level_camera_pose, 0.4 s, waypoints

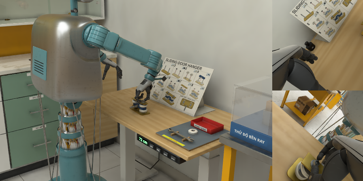R 39 680 1894, 1 100 -1, -83 0 -56, 9, tips 17 30 107, 18 64 108, 7 43 72. L -160 606 2174, 0 100 0, -96 0 -28, 96, tips 15 12 123, 21 -106 124, 4 -106 125. Base. Camera 749, 0 31 95, 100 0 0
R510670724501600499417500444009t500500500i500500500m500500500 L460652794500600500404500472096t500500500i500500500m500500500 B500500500

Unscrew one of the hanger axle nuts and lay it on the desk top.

R511670724500600499406500534008m499500502 L460651794 B499500500
